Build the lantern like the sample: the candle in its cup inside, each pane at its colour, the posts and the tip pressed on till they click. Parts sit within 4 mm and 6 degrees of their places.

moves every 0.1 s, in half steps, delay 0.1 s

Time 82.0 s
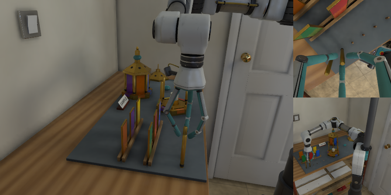C524 R529587387500600500598500521024t500482699i515509699m484509699e542493472

hold
hold
Rt500502500i499499500m501499500
Rt500504500i497498500m503498500
R505498498
Rt500504500i497498500m503498500
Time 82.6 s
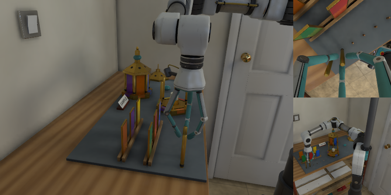C524 R529587387500600500598500521018t500485699i513508699m486508699e542494472

Rt500504500i497498500m503498500
Rt500504500i497498500m503498500
Rt500504500i497498500m503498500
Rt500500501i496498500m504498500
Rt500501499i498499499m502499499
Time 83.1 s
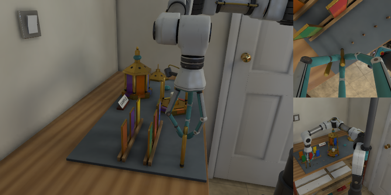C524 R529587387500600500598500521010t500490700i510506699m490506699e542494472

Rt500506497i493496497m507496497
Rt500511496i488493495m511494495
Ri487492495m513493495
R502492501
R504472502
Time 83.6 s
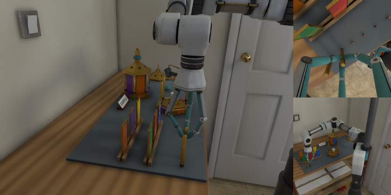C524 R529587386500600500598500521007t500491699i509505699m491505699e542494472

R504452511
R510446542499506502500
R516454582500512500500e513474589
R523470615500516500500e520480616
R526478632500518500500
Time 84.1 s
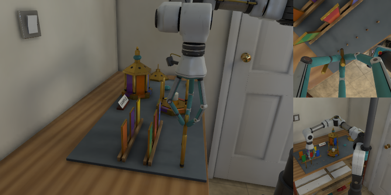C524 R530580394500600500598500517007t500491699i509505699m491505699e542490479

R529484636501520498500
R529486636501520498500
R529488636503520499500
R529488636503520499500
R529488636503520499500
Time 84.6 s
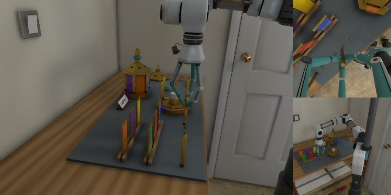C524 R535577422500600499600500504007t500491699i509505699m491505699e550489506

R529486636501520498500
R529486636500520500500
R529486636500520500500
R528486633503518499500i487493494
R527488626503518499500
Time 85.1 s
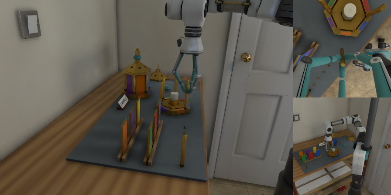C524 R541575450500600499599500490007t500491699i509505699m491505699e566493532

R521502599503514499500
R516518566
R509520533
hold
R502502501502502501500
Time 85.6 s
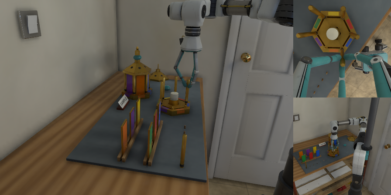C524 R544577466500600500598500483007t500491699i509505699m491505699e582498545

hold
hold
R503498499500500500500
R503498499498500499500
R500498500496500498500
R500500500496500498500
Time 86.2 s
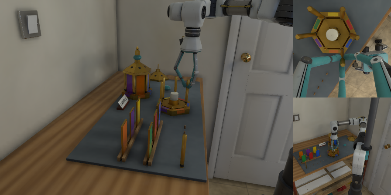C524 R544577466500600500598500482007t500491699i509505699m491505699e582499546

R500502500
R503506499498500499500
R503510499
R503516499
R503520499
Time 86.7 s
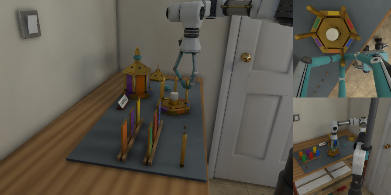C524 R543578466501600498598498482007t500491699i509505699m491505699e583499546

R503518499
hold
hold
hold
Rt500506498i490495496m510495496
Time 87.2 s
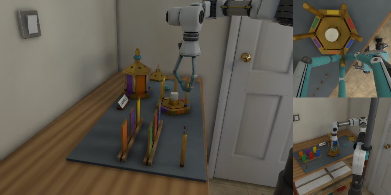C524 R543581466501600498598498482007t500491699i509505699m491505699e582499546

R503498499t500502499i497498499m503498499
R503496499t500499500i501500500m499500500
Rt500499500i501500500m499501500
R503494499t500498500i501501500m499501500
R503488497t500498500i502501500m498501500
R503466497t500494500i504503500m496503500
R502440495t500494500i504502500
R498410479
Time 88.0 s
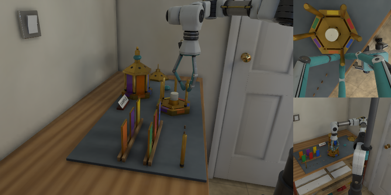C524 R543580466502600498598498482016t500487699i513507699m487507699e582499546

R497394459m499501500e473472477
R492410426e444458453
R486438399502500501500t500499501
R484472383
R482496378
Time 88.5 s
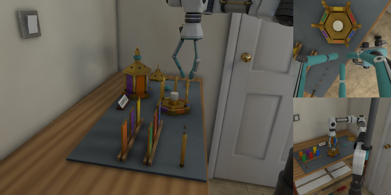C524 R542563457501600498598499482023t500482699i515509699m485509699e574493540

R482510378
R482516378
R482518378499500502500
R482518378e439482391
R482518378
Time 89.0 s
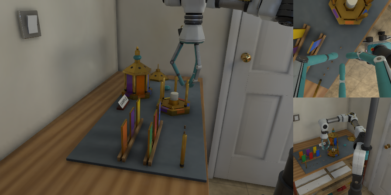C524 R537564433501600499598499482023t500481700i515509699m485509699e557487519

R482516378
R482516378499500502500
R482516378
R482518378
R482518378499500502500
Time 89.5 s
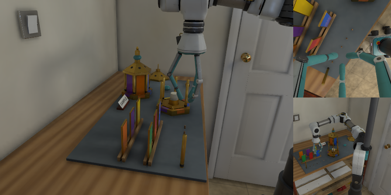C524 R533568408501600500598499482023t500481700i515509699m485509699e547485495

R482518380
R482518380
R483524387499500502500e491514388
R486534399
R491552432
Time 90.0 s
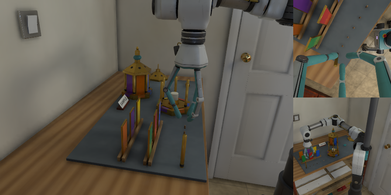C524 R528573384501600500598499482023t500481700i515509699m485509699e542487471

R497568463
R500568489
R503558499
R503536499
R503518499
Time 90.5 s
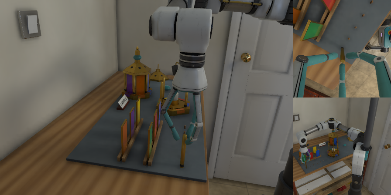C524 R527585375500600500598500482023t500481700i515509699m485509699e542493461

hold
hold
hold
Rt500503500i499499501m501499501
R504498500t500506500i497498501m503498501
Rt500506500i496498500m504497500
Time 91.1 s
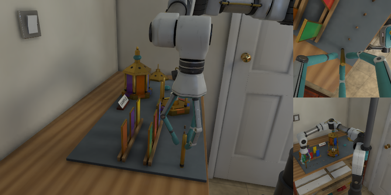C524 R527587375500600500598500482023t500482700i515508699m485509699e542494461

Rt500506500i495497500m505497500
Rt500506500i495497500m505497500
Rt500506500i495498500m505497500
Rt500502499i497498499m503498499
Rt500506497i492495496m508495496
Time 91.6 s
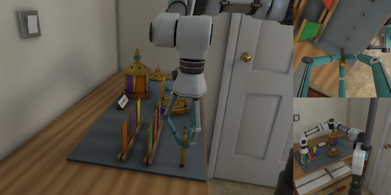C524 R527587376500600500598500482009t500491700i510506701m490506701e542494461

Rt500510495i486492493m514492493
Rt500512495i485492493m515492493
R504492500t500511496
R503472503
R503450512
R503444547
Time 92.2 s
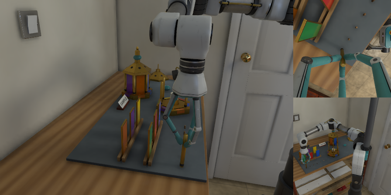C524 R527587376500600500598500482007t500492699i509505699m491506699e542494462

R504454589
R503470624
R504480642e514486634
R505484645
R507486646
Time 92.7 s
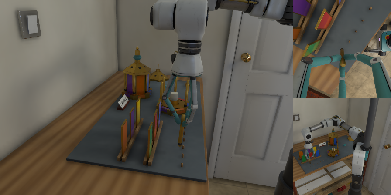C524 R527578393500600499598500482007t500492699i509505699m491506699e543489479

R508486644
R508488644
R506488643
R506486643
R505486645
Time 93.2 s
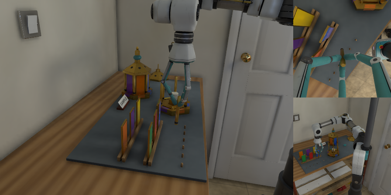C524 R528576422500600499598500482007t500492699i509505699m491506699e551489508

R507486646
R506486643
R506490637
R504504607
R504516574
